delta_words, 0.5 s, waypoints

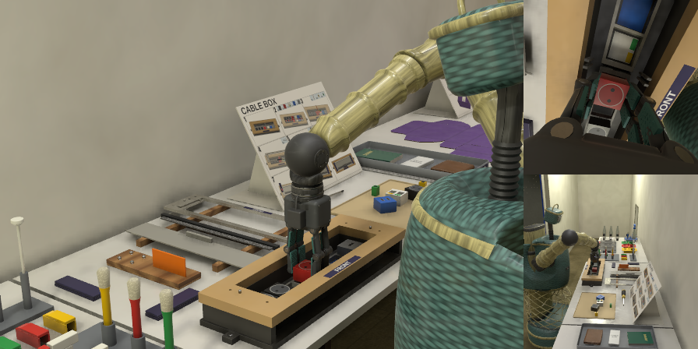R 81 640 1412, 1 100 -1, 80 -1 -60, 44. Base. Camera 698, -1 30 95, 100 2 0

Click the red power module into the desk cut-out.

R down 14 near 1 close 9 B500500500
